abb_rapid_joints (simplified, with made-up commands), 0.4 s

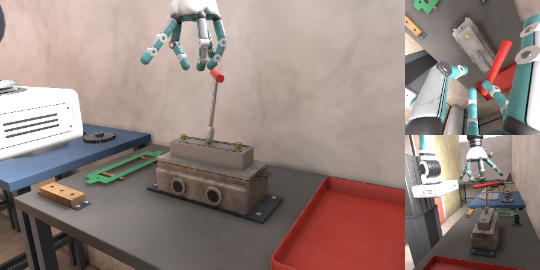R joints 21 0 123 0 57 71, 433 -138 325, 1 0 -100, -3 -100 0, 41, tips 0 -29 147, 113 -36 129, 17 24 147, -16 23 147, -113 -37 129. Torso joints 761. Camera -114 -528 350, 79 55 -27, 56 -83 -4
MoveAbsJ [20.6,-0.5,123.1,0.3,57.1,71.2], v10, fine, tool0;
g_MoveTo 41.4;
Set_thumb [0.0,-28.8,146.6];
Set_index [112.9,-36.4,129.0];
Set_middle [17.0,23.7,146.7];
Set_ring [-16.4,22.8,146.9];
Set_little [-113.3,-36.9,128.7];
Set_torso [761.2];

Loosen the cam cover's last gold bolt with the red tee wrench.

MoveAbsJ [21.3,6.9,115.6,0.2,57.5,36.2], v150, fine, tool0;
g_MoveTo 44.1;
Set_thumb [0.0,-30.4,146.6];
Set_index [113.4,-36.7,128.3];
Set_middle [17.9,24.7,146.8];
Set_ring [-17.7,24.7,147.2];
Set_little [-113.2,-36.4,128.8];
